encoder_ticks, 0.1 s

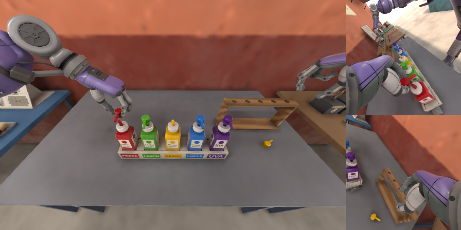R joints 122 83 -74 88 105 -76 -24, 490 -440 287, 0 0 -100, 87 50 0, 33, tips 15 23 124, 23 71 125, 7 71 125, -10 40 66. L joints 115 63 -76 107 120 -75 -48, 447 174 237, 1 -2 -100, 1 100 -2, 19, tips 15 -29 124, 24 -62 125, 6 -63 125, -10 -43 56. Torso joints 409. Base. Head 0 45. Camera 176 0 492, 71 0 -71, 0 -100 0
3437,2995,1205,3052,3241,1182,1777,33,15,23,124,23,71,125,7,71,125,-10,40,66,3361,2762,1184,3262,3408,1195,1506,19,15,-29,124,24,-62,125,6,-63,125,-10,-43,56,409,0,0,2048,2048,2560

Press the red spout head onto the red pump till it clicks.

3436,2993,1204,3048,3241,1183,1775,33,16,23,124,23,71,125,7,71,125,-10,40,66,3345,2789,1190,3285,3419,1203,1492,3,15,-42,120,23,-55,123,6,-57,123,-10,-42,55,409,0,0,2048,2048,2560
